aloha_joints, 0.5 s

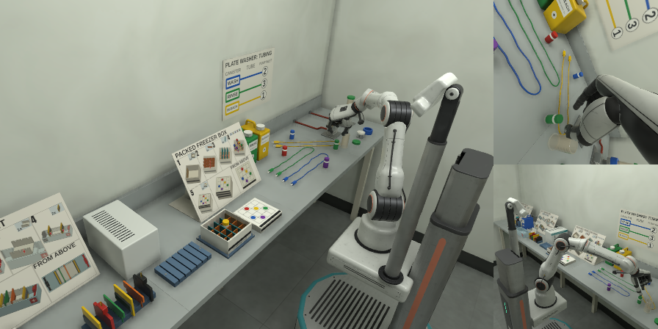R joints 57 18 89 26 54 -117, 513 -506 113, 11 -40 -91, 96 28 0, 26, tips 21 34 176, 22 99 178, 9 62 106, -14 57 94, -31 55 85. Torso joints 329. Base. Camera -196 1258 945, 52 -69 -50, -78 -62 4
[0.990, 0.309, 1.561, 0.462, 0.951, -2.050, 0.19, 0.021, 0.034, 0.176, 0.022, 0.099, 0.178, 0.009, 0.062, 0.106, -0.014, 0.057, 0.094, -0.031, 0.055, 0.085, 0.329, 0.000, 0.000, 0.000]

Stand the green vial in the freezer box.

[0.992, 0.317, 1.590, 0.504, 0.897, -2.065, 0.19, 0.022, 0.034, 0.176, 0.021, 0.099, 0.178, 0.009, 0.062, 0.106, -0.014, 0.056, 0.093, -0.030, 0.055, 0.085, 0.329, 0.000, 0.000, 0.000]
